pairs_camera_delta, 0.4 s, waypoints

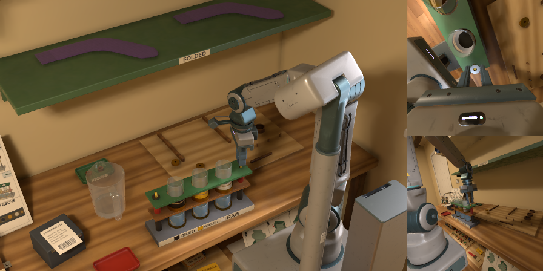R 116 73 1801, 2 80 60, -19 -59 79, 22. Base. Camera 1328, -1 -80 -60

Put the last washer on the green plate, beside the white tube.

position x=+0 y=+8 z=+6 grip=-5 | base forward=+0 left=+0 turn_left=+0.0
